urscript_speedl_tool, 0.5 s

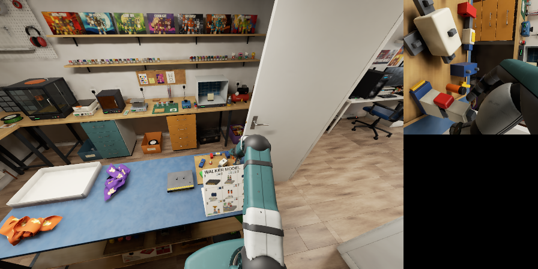R 285 804 738, 57 78 25, -58 17 80, 26, tips 15 17 124, 15 73 126, 6 44 72. Base. Head -9 38. Camera 1708, 0 62 79, 100 0 0

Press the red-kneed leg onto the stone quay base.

speedl(in_tool([-0.002, -0.009, 0.004, 0.02, 0.03, 0.02]), a=5)
rq_move(191)
set_thumb([0.000, 0.004, -0.001])
set_index([0.000, 0.000, 0.000])
set_middle([0.000, 0.000, 0.003])
set_base([0.000, 0.000, 0.000])
set_head([0.00, 0.00])
